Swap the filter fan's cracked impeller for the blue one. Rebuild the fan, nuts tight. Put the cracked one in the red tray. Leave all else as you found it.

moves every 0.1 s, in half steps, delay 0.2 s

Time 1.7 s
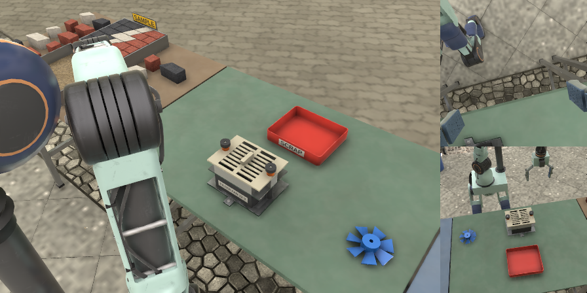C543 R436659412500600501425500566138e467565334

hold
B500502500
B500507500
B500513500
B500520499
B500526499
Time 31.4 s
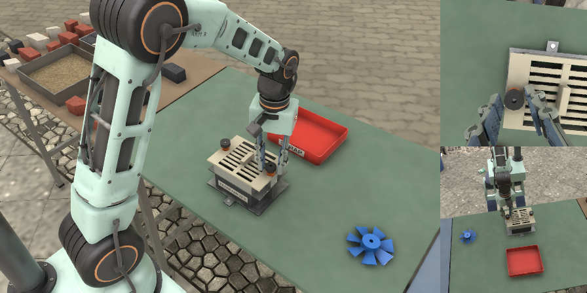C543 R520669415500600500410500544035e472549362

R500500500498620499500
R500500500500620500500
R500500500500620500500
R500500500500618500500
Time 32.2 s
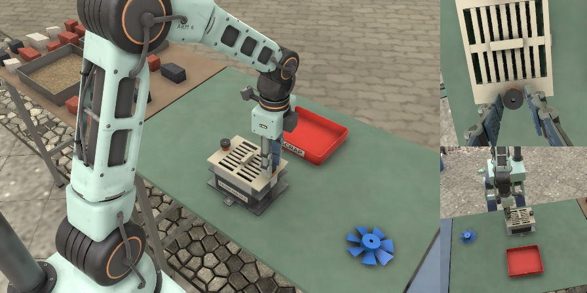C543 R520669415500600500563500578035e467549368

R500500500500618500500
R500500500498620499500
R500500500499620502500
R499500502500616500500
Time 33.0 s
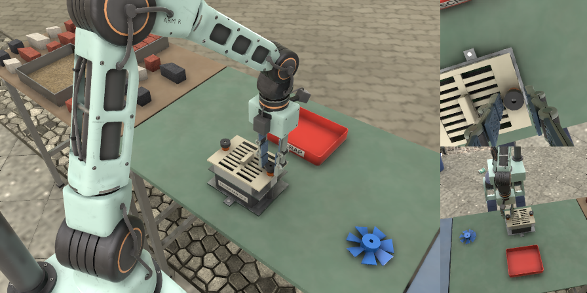C543 R520669415500600500570500429035e461550374

R499500502500500500482
hold
R500500500
hold
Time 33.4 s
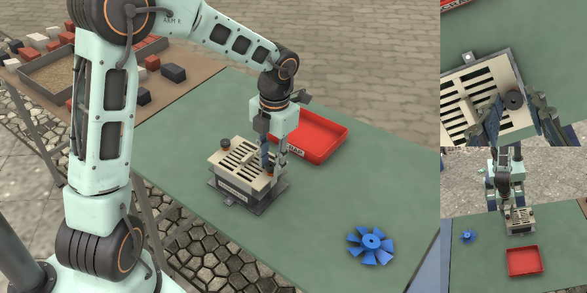C543 R520669415500600500568500427033e461550374

hold
hold
R500500500500496500500
R500500500500460500500
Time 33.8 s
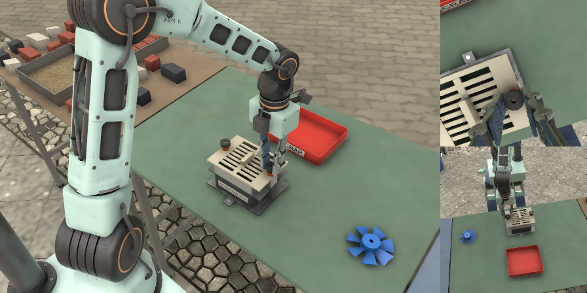C543 R520669415500600500568500427027e461550374

R500500500500414500500
R500500500500388500500
R501500498500384500500
R501500498500384500500
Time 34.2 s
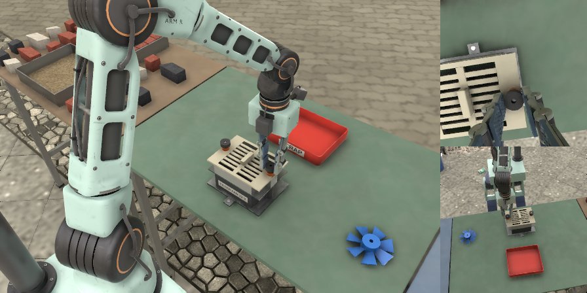C543 R520669415500600500587500451026e462550373

R501500498500384500500
R501500498500382500500
R501500498502382501500
R501500498502384501500
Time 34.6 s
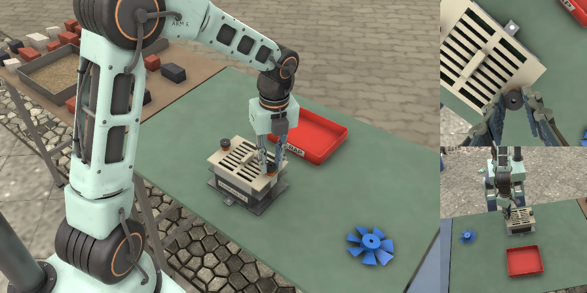C543 R520669415500600500593500536026e465549370

R503500499500384500500
R503500499501384498500
R503500499502384501500
R503500499502384501500
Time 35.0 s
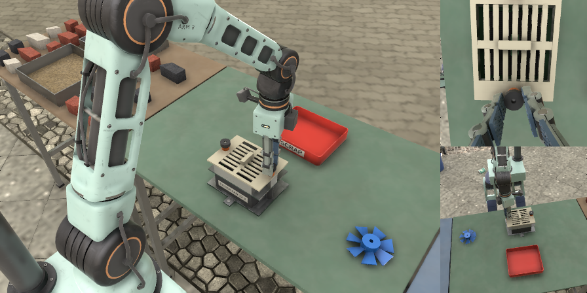C543 R520669415500600499532501595026e468549367

R503500499502384501500
R503500499502384501500
R503500499502382501500
R503500499502384501500
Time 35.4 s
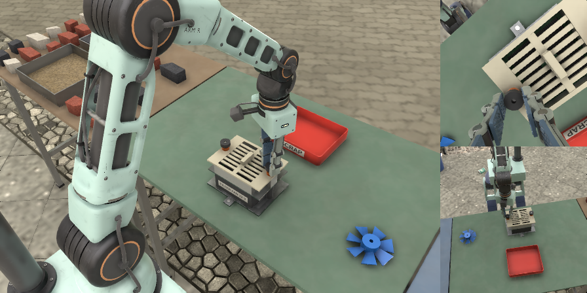C543 R520669415500600499448501586026e470549365

R502500501502384501500
R502500501502384501500
R502500501501382503500
R500500500501384503500
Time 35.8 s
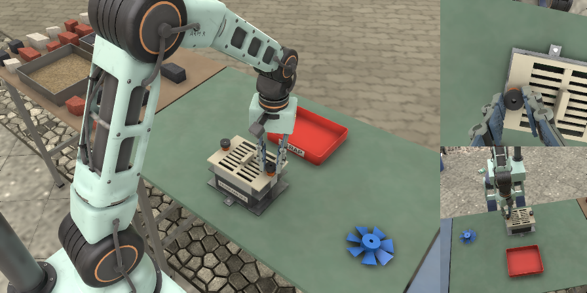C543 R520669415501600500401501515026e473549362

R500500500502384501500
R500500500500382500500
R500500500500384500500
R500500500500382500500
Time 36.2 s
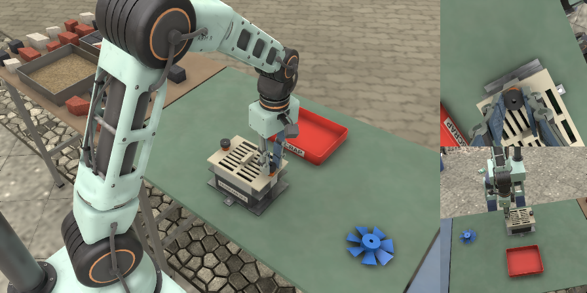C543 R520669415500600500426500433026e475549359

R501498498500382500500
R501498498502384501500
R501496498500386500500e522506479
R499496497500408500500
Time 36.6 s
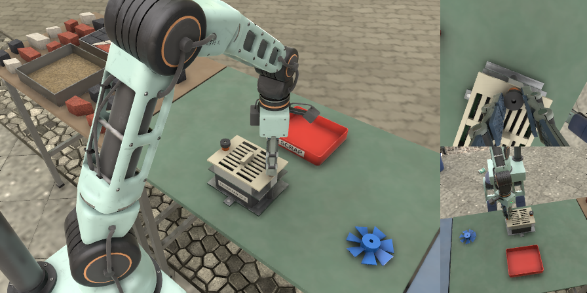C543 R520669416500600500504500400026e479550356

R499496497502432501500
R499494497500446500500
R500494496499450502500e521506481
R500494496499456502500e543516464
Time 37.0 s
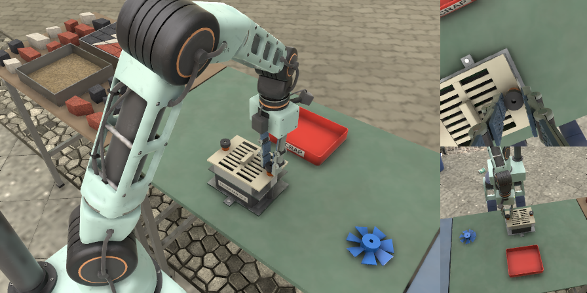C543 R520669416500600500567500426026e482551353

R502500496500474500500
hold
hold
R502478496499534502500e501498487
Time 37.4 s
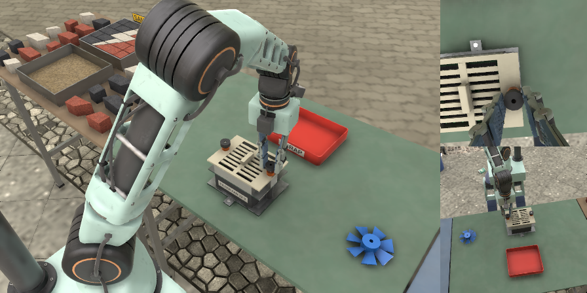C543 R520668416500600500586500450026e488553348

R504456495499566502500e484490487
R511454489498584499500e468484498
R515472485498588499500
R527502477499592502500
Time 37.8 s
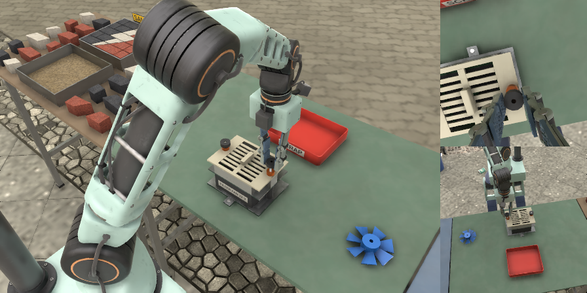C543 R521663415500600500573500431026e487552346

R539530469500598500500
R548560463500598500500
R547580461498596499500
R543596464498594499500
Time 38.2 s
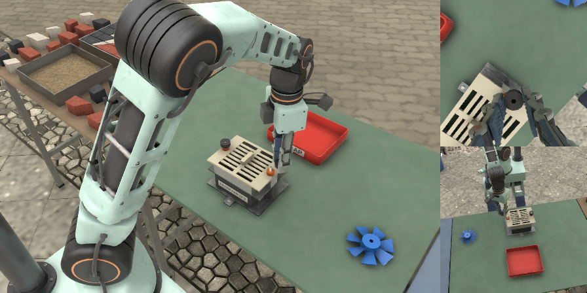C543 R527663410500600500511500401026e484550347

R536600470499592497500
R524592478499586497500
R514576486499572497500
R508556492499544497500
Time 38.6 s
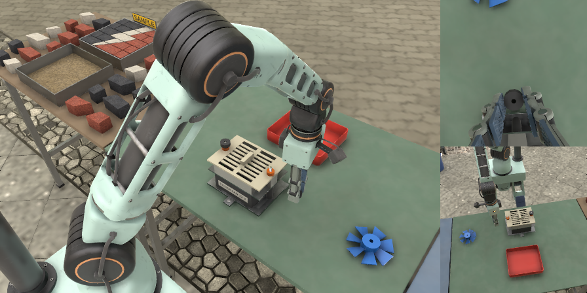C543 R536682402499600500443499418026e493556351

R503538497
R501518498500502500500
R500506500500500500515
hold
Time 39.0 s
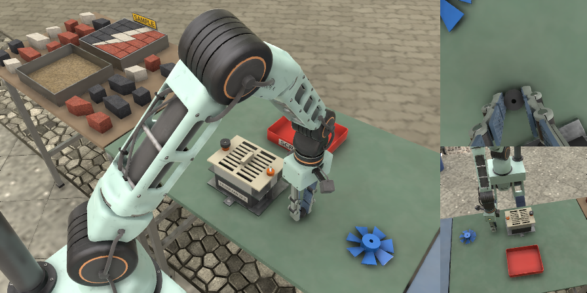C543 R538695400500600500419500442026e498561357

hold
hold
hold
hold
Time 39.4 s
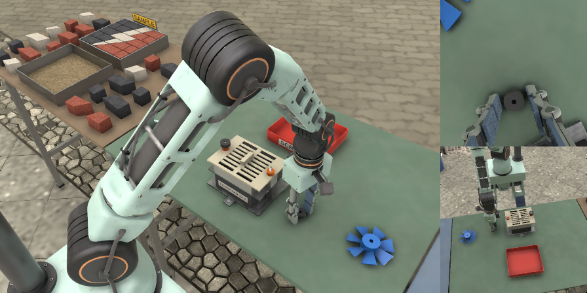C543 R538696400500600500418500442042e499562357

R497476503500520500500
R496450505500542500494
R486424512500552500500
R480410518500556500500
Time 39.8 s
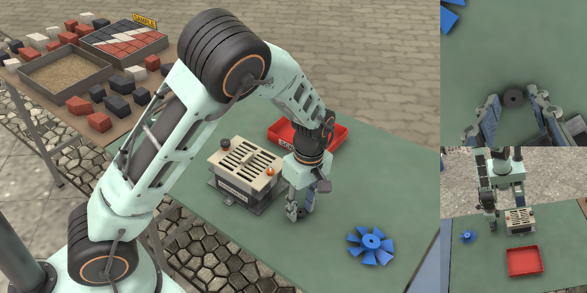C543 R538693401500600500413500451042e497561357

R473404523500560500500
R470410525500562500500
R470430526499562502500
R469450528499562502500
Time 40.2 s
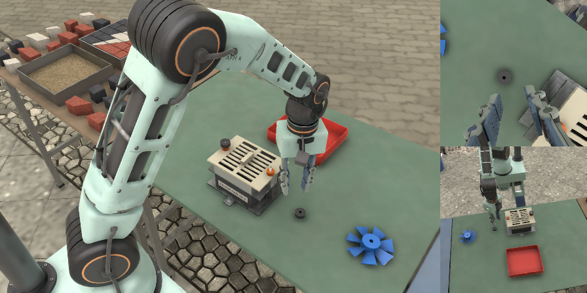C543 R533673404501600500400501493036e484552356

R462472534499562502500
R456486538500560500500
R461498531500554500500
R471504523500546500500
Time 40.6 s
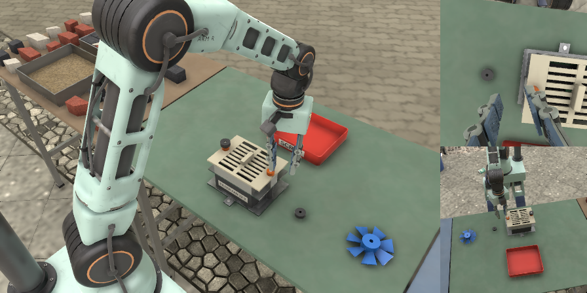C543 R525664411500600500408500538036e475548357

R486504512499530502500
R496502505
hold
hold
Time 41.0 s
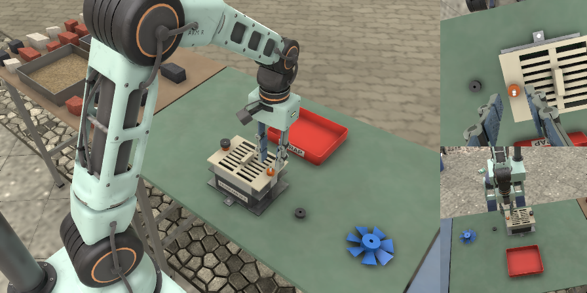C543 R520664415500600500422500563036e472548359

hold
R500506500
R500510500
R502512501
R502510501
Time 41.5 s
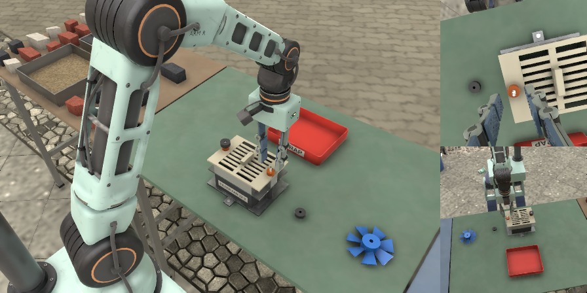C543 R520665415500600500422500563036e472548359

R500510500
R500512500
R500512500
R500512500
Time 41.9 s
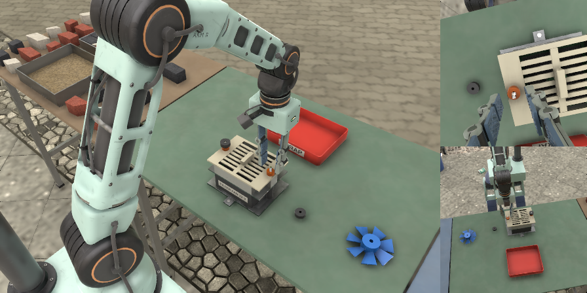C543 R520667415500600500422500563036e473549360

R500512500
R500512500
R500510500
R500510500
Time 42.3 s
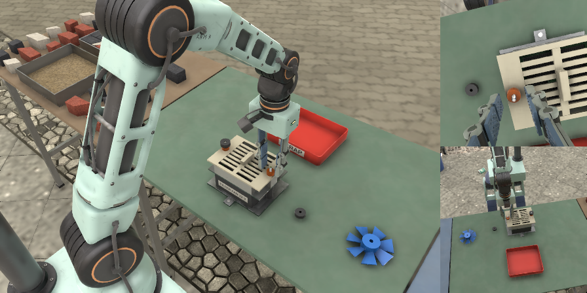C543 R520670415500600500422500562036e474549361

R500512500
R500512500
R501512498
R501512498
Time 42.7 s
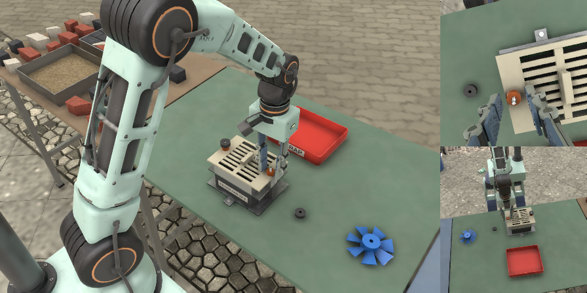C543 R520672415500600500422500562036e476550362

R500500500
hold
hold
hold
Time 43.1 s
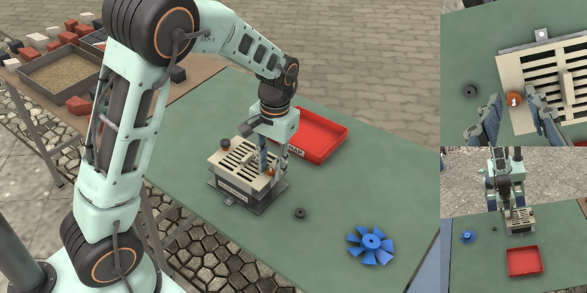C543 R520673415500600500422500563036e476550362

hold
hold
R500498500
R500496500500500500477
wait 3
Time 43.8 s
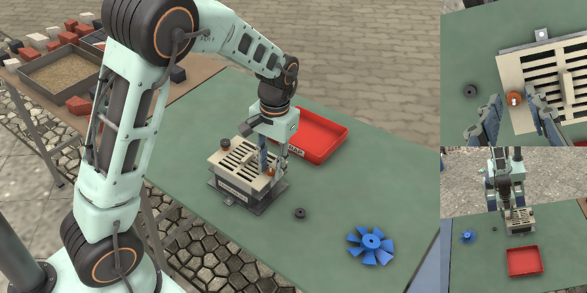C543 R520673415500600500422500562035e476550362

hold
hold
hold
R500500500500500500490
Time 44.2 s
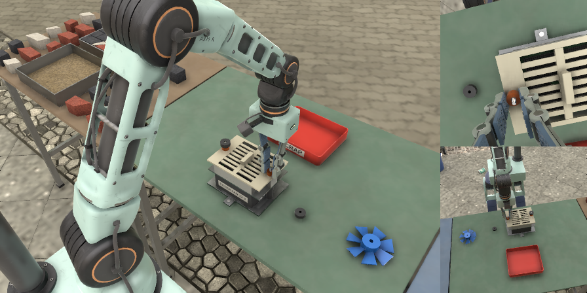C543 R520672415500600500422500562019e476550362

hold
hold
hold
hold
R500476500500524500500
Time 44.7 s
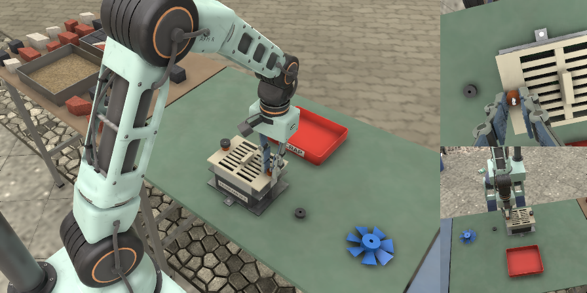C543 R520672415500600500422500562019e476550362

R500448500500548500500
R503430499501560498500
R506428500500564500500
R515450500499568502500
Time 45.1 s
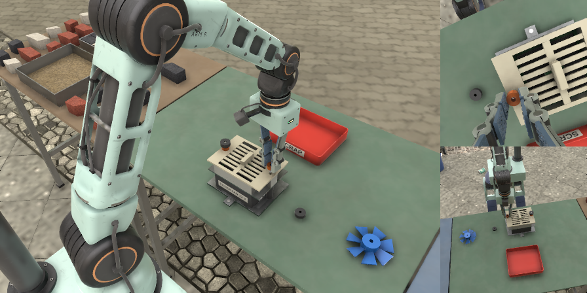C543 R520665415500600500439500579019e473549361

R529478499500572500500
R548520498500572500500
R564552498500574500500
R574576498500574500500
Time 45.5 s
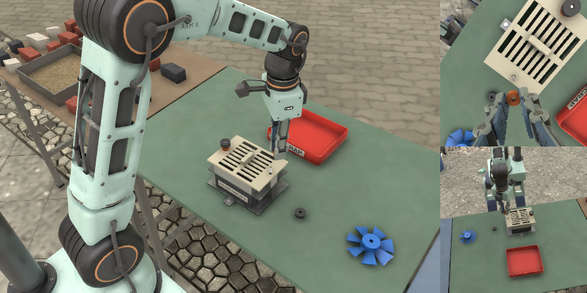C543 R525657415500600501486499599019e469547359

R577588497499572497500
R571596497499570497500
R559598498501566498500
R539594499501562498500
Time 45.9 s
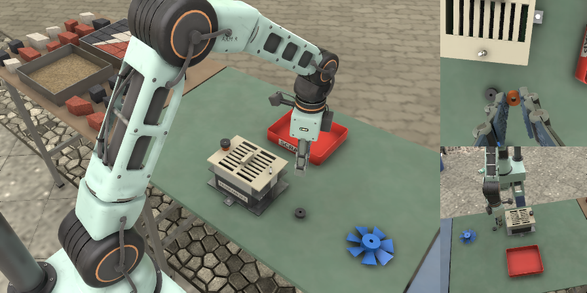C543 R541673415499600499540501591019e481555369

R522582500501554498500
R508560501502532496500
R503540499
R499520497
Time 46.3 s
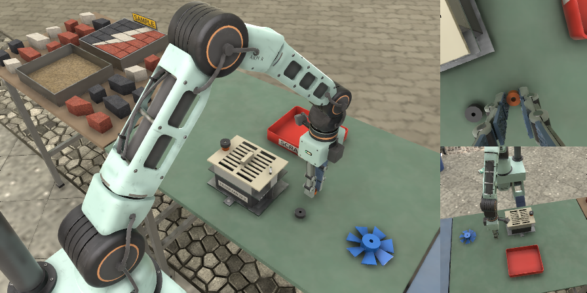C543 R548693415499600500575501566019e492566378

R498508499500500500516
hold
hold
hold
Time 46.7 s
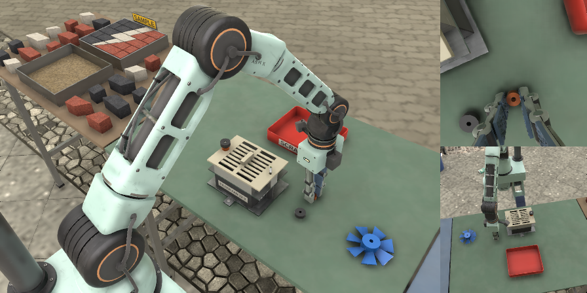C543 R548696414501600500576499565021e493568380

hold
hold
R499474502500514500500
R497444503500528500507
R486414507500534500500
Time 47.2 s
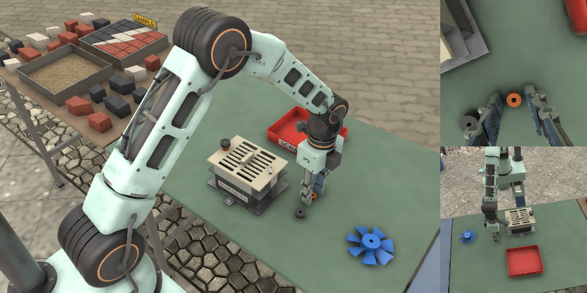C543 R548696414501600500576499565035e493568380

R474398511499538502500
R461398516500540500500
R450410522500540500500
R428434533499542502500e444468483
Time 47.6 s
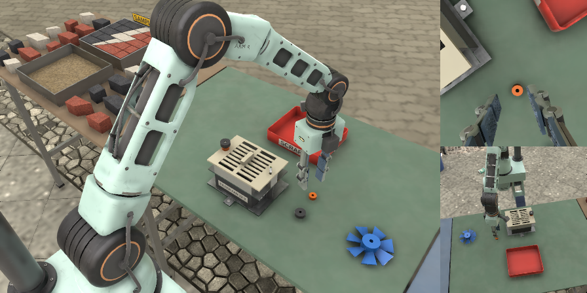C543 R546680416500600500590500544042e484560378

R406456543497544501500
R391474550497544501500
R388486551499544502500
R391494550499544502500
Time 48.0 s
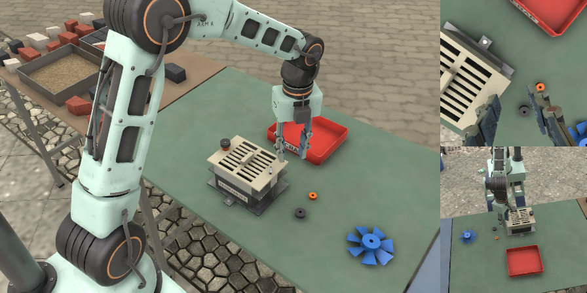C543 R530665422501600500599499514042e470553374

R396496548500542500500
R404496545500540500500
R421496534499538502500
R447498524501534503500
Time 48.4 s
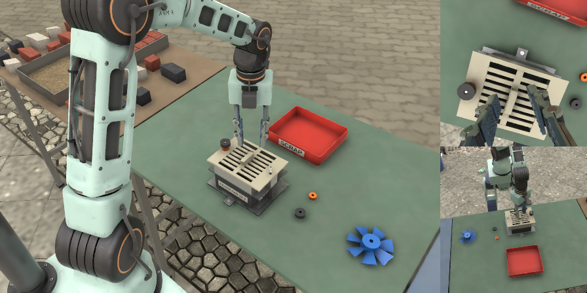C543 R507662433501600500598499482042e459550374

R465502516501530503500e470502514
R478500511500520500500e464504520
R489500506500508500500e476504512
hold
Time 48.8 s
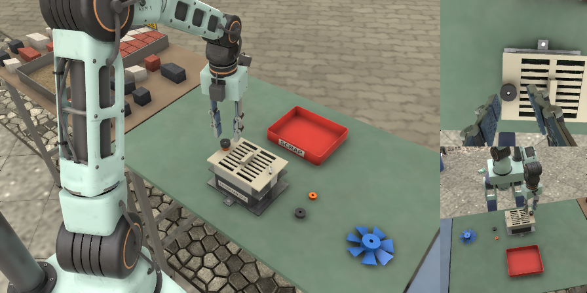C543 R494662439500600500590500457042e452549375

R503500499
hold
R500510500
R503528499
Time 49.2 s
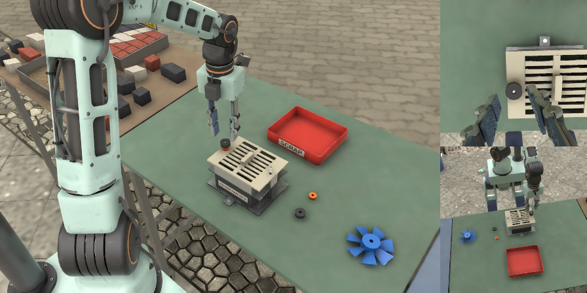C543 R492662439500600500589500454042e449550377

R503538499
R502534501
R502522501500500500475
R500510500
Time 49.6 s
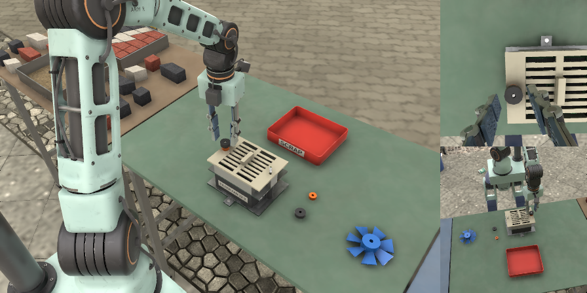C543 R493667439500600500589500454042e450551379

hold
hold
hold
hold
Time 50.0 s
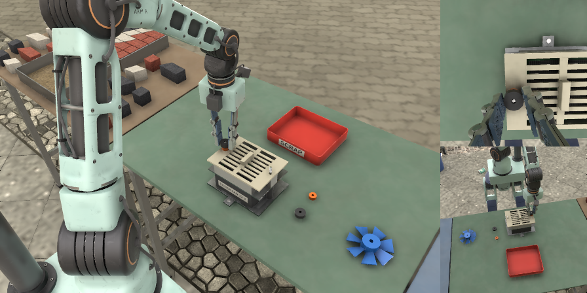C543 R493670440500600500589500454027e450552381

R500500500500474500500
R500500500500426500500
R500500500500392500500
R501500498502382501500
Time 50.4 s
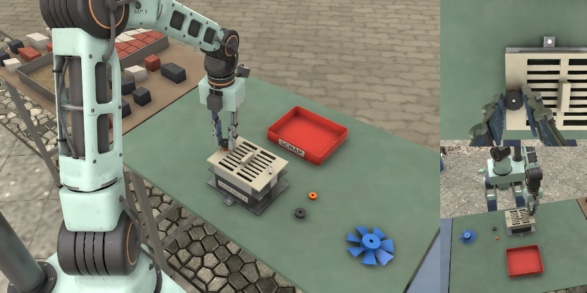C543 R493670440500600499592500460026e451552380

R501500498502380501500
R501500498500378500500
R503500499500380500500
R503500499500380500500
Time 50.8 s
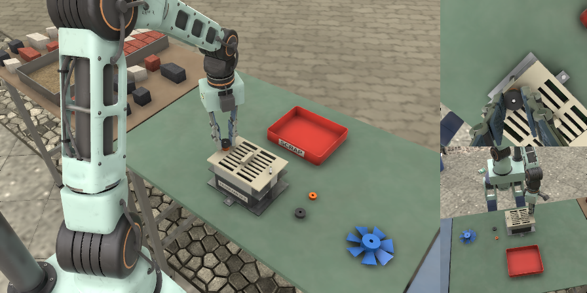C543 R493670440501600500591499542025e455551378

R503500499500380500500
R503500499500380500500
R503500499500380500500
R503500499500380500500
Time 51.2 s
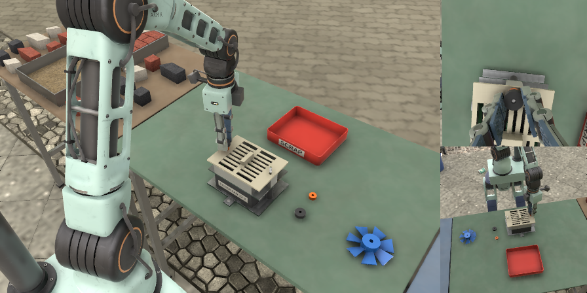C543 R493670440501600500523499597025e459550376

R503500499500380500500
R503500499500382500500
R503500499500380500500
R503500499500380500500
